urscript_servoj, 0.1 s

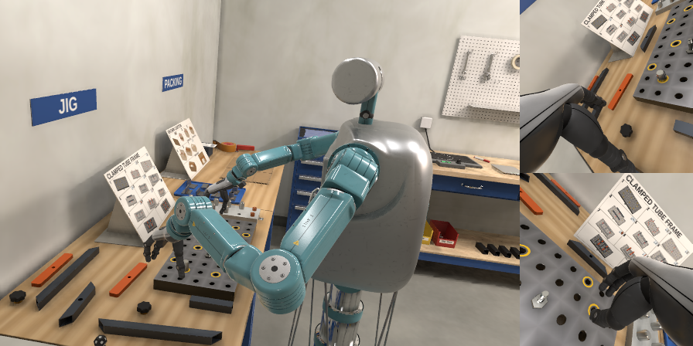R joints 61 45 -79 94 39 -53 51, 540 -209 112, 1 1 -100, 98 18 1, 34, tips 15 22 124, 24 71 125, 6 71 125. L joints 24 56 -26 113 51 -65 16, 462 301 168, 0 0 -100, -94 34 0, 96, tips 15 12 123, 21 -106 124, 4 -106 125. Torso joints 430. Base. Camera 11 1108 733, 25 -92 -30, -95 -29 10
servoj([1.0717, 0.7840, -1.3777, 1.6463, 0.6751, -0.9198, 0.8902]) # right
rq_move(165) # right
set_thumb([0.015, 0.022, 0.124]) # right
set_index([0.024, 0.071, 0.125]) # right
set_middle([0.006, 0.071, 0.125]) # right
servoj([0.4185, 0.9840, -0.4563, 1.9747, 0.8918, -1.1296, 0.2711]) # left
rq_move(0) # left
set_thumb([0.015, 0.012, 0.123]) # left
set_index([0.021, -0.106, 0.124]) # left
set_middle([0.004, -0.106, 0.125]) # left
set_torso([0.430])
set_base([0.000, 0.000, 0.0000])

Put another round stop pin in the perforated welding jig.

servoj([1.0695, 0.8808, -1.3669, 1.5820, 0.7889, -0.8119, 0.7408]) # right
rq_move(166) # right
set_thumb([0.016, 0.022, 0.124]) # right
servoj([0.4191, 0.9835, -0.4568, 1.9743, 0.8914, -1.1307, 0.2711]) # left
set_base([0.000, 0.000, 0.0001])
